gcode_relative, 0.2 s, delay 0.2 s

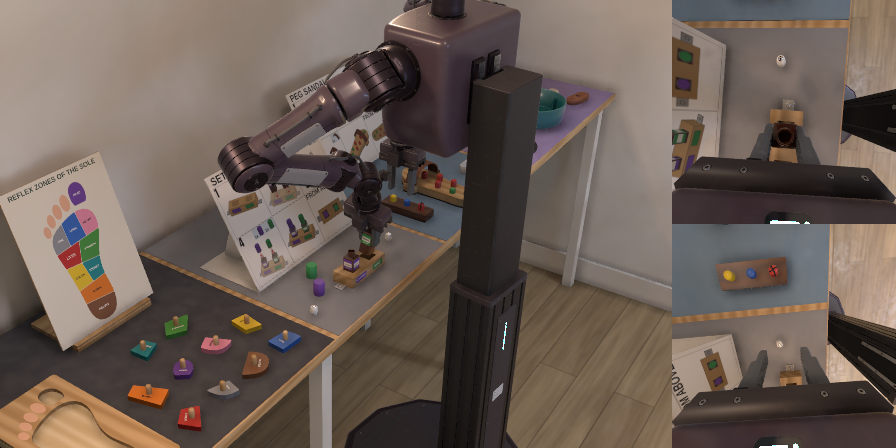R 226 -97 151, 0 0 -100, -99 -10 0, 46. L 199 63 82, 16 -29 -94, -99 -10 -13, 29. Base. Camera -953 1505 1196, 57 -65 -50, -75 -66 0

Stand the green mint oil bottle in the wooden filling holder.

T2 G91 G1 X-2.8 Y-3.1 Z-2.1 A0.0 B0.0 C0.0 S0.0
